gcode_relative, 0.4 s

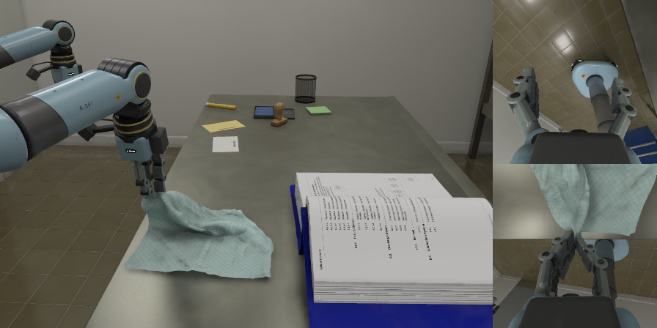R 331 -350 98, 23 12 -97, -83 -50 -26, 2. L 500 241 93, 0 0 -100, 0 -100 0, 104. Camera -109 -965 478, 69 60 -40, 65 -76 0

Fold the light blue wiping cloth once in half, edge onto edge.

T1 G91 G1 X-55.4 Y-30.0 Z-52.6 A6.1 B-9.7 C-0.1 S0.0
T2 G91 G1 X0.0 Y0.1 Z0.0
